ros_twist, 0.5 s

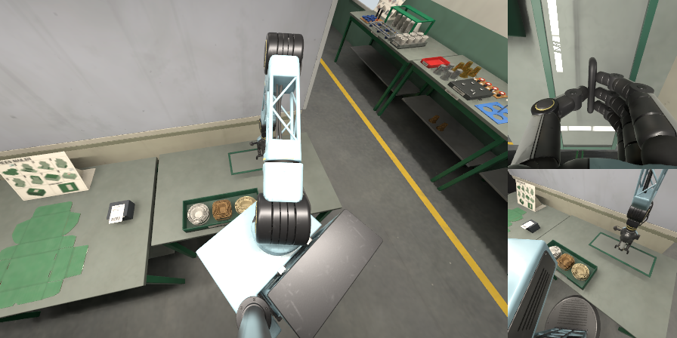R 518 -403 166, 2 -1 -100, 86 -50 2, 8, tips 0 -18 175, 30 13 177, 0 13 177, -30 13 177. Base. Camera -8 157 1184, 40 -35 -85, -66 -75 0

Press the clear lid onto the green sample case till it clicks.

twist: {linear: {x: -0.042, y: 0.223, z: -0.001}, angular: {x: 0.01, y: 0.02, z: 0.00}}
gripper: {position: 0.000}
thumb: {thumb_x: 0.000, thumb_y: 0.000, thumb_z: 0.000}
index: {index_x: 0.000, index_y: 0.000, index_z: 0.000}
middle: {middle_x: 0.000, middle_y: 0.000, middle_z: 0.000}
ring: {ring_x: 0.000, ring_y: 0.000, ring_z: 0.000}
cmd_vel: {linear: {x: 0.000, y: 0.000}, angular: {z: 0.000}}
